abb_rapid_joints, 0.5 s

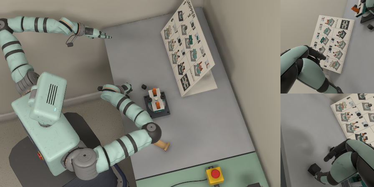R joints 84 27 -80 112 72 -104 126, 431 49 47, 0 0 -100, 98 20 0, 18, tips 12 18 104, 13 60 105, 6 37 62. L joints 35 104 -23 127 91 -36 9, 478 302 223, 45 8 -89, -63 73 -26, 61, tips 13 11 103, 13 -89 104, 5 -37 63. Torso joints 246. Base. Camera 74 -784 1838, 21 40 -89, 81 -59 -7
T_ROB_R: MoveAbsJ [83.6,27.4,-80.4,111.6,72.4,-103.6,125.6], vmax, fine, tool0;
T_ROB_R: g_MoveTo 17.5;
T_ROB_R: Set_thumb [12.4,18.4,104.2];
T_ROB_R: Set_index [13.2,60.2,105.4];
T_ROB_R: Set_middle [5.7,36.8,61.7];
T_ROB_L: MoveAbsJ [35.1,104.1,-22.9,126.6,91.3,-36.3,8.7], vmax, fine, tool0;
T_ROB_L: g_MoveTo 60.7;
T_ROB_L: Set_thumb [12.8,10.6,103.2];
T_ROB_L: Set_index [13.0,-88.8,103.9];
T_ROB_L: Set_middle [4.7,-36.8,63.0];
Set_torso [245.8];
Set_base [0.0,0.0,0.0];

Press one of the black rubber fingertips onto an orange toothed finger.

T_ROB_R: MoveAbsJ [80.6,26.2,-82.2,109.6,67.4,-101.4,124.9], vmax, fine, tool0;
T_ROB_R: g_MoveTo 17.4;
T_ROB_R: Set_thumb [12.2,18.3,104.2];
T_ROB_R: Set_index [13.4,60.5,105.5];
T_ROB_R: Set_middle [5.7,36.8,61.9];
T_ROB_L: g_MoveTo 60.6;
T_ROB_L: Set_thumb [12.7,10.2,103.3];
T_ROB_L: Set_index [12.9,-89.0,104.2];
T_ROB_L: Set_middle [4.7,-36.7,62.9];
Set_base [-0.1,-0.1,0.0];
